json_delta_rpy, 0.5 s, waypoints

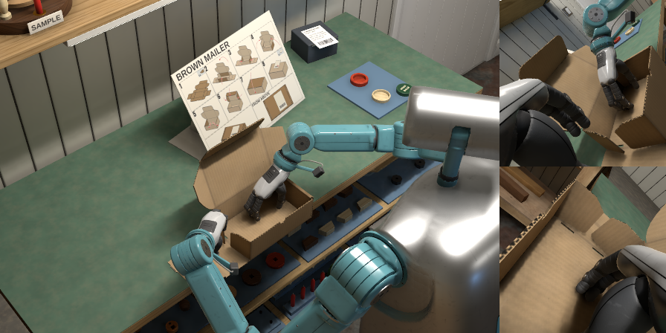R 550 60 797, 0 0 -100, 15 99 0, 55, tips 15 11 124, 21 81 125, 4 82 125. L 476 282 916, 24 -27 -93, -58 73 -36, 50, tips 15 -14 124, 21 -79 125, 4 -79 125. Base. Camera -402 927 2197, 55 -47 -69, -65 -76 -1

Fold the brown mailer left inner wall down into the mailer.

{"right": {"position": {"x": -1.4, "y": -3.4, "z": -16.9}, "rotation": {"roll": -1.4, "pitch": 0.5, "yaw": 0.0}, "grip": 0.62, "thumb": {"thumb_x": 1.1, "thumb_y": 0.2, "thumb_z": 0.0}, "index": {"index_x": 0.0, "index_y": 5.0, "index_z": 0.0}, "middle": {"middle_x": 0.0, "middle_y": 4.0, "middle_z": 1.0}}, "left": {"position": {"x": 27.6, "y": -28.8, "z": 7.1}, "rotation": {"roll": -5.5, "pitch": -7.5, "yaw": 19.8}, "grip": 0.14, "thumb": {"thumb_x": 0.0, "thumb_y": -20.4, "thumb_z": 0.1}, "index": {"index_x": 0.0, "index_y": 15.5, "index_z": 0.1}, "middle": {"middle_x": 0.0, "middle_y": 17.8, "middle_z": 0.1}}, "base": {"forward": 0.0, "left": 0.2, "turn_left": 0.0}}
